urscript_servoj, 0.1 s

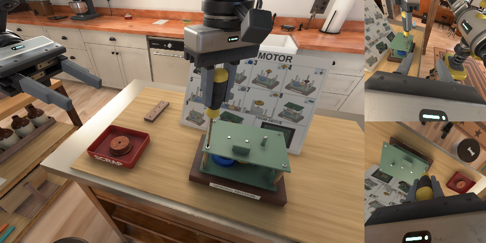R joints 122 2 -100 78 -56 91 31, 401 51 285, -3 -3 -100, -67 75 0, 29. L joints 104 98 -92 114 159 -80 107, 302 265 314, -1 -94 -35, -100 1 0, 59. Torso joints 490. Base. Head 18 41. Camera 119 26 461, 72 24 -66, 31 -95 0
servoj([2.1235, 0.0349, -1.7463, 1.3584, -0.9810, 1.5872, 0.5400]) # right
rq_move(188) # right
servoj([1.8235, 1.7152, -1.6079, 1.9916, 2.7792, -1.3937, 1.8683]) # left
rq_move(119) # left
set_torso([0.490])
set_base([0.000, 0.000, 0.0000])
set_head([0.3175, 0.7153])

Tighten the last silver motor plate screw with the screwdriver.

servoj([2.1684, 0.0325, -1.8192, 1.3680, -0.9082, 1.5240, 1.0102]) # right
rq_move(211) # right
servoj([1.8238, 1.7131, -1.6075, 1.9893, 2.7794, -1.3942, 1.8689]) # left
set_base([0.000, 0.000, 0.0004])
